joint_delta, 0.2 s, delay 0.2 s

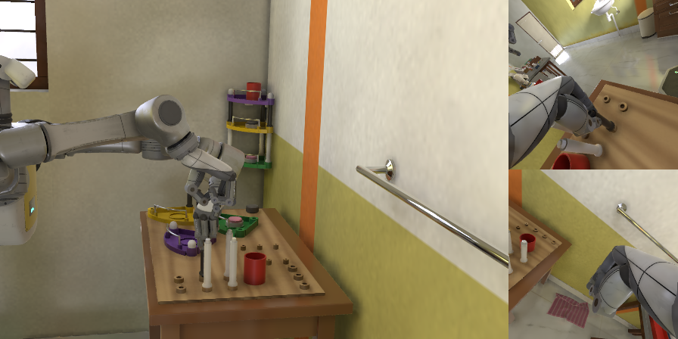R joints 94 109 -79 119 93 -63 34, 551 -500 280, 0 0 -100, 100 0 0, 0, tips 22 48 87, 19 51 134, 6 47 80, -11 43 72. L joints 90 16 -65 75 114 -69 -47, 573 -201 107, -1 -2 -100, 50 87 -2, 0, tips 17 -40 134, 17 -64 135, 7 -47 70, -11 -45 62. Torso joints 554. Base. Camera 364 -1765 663, 20 95 -22, 98 -20 3

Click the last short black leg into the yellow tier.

R499500499501499501500500t500500500i499501500m500500499r500500500 L517506500499516496503500t503479492i505522491m500500498r500499499 T501 B500500500
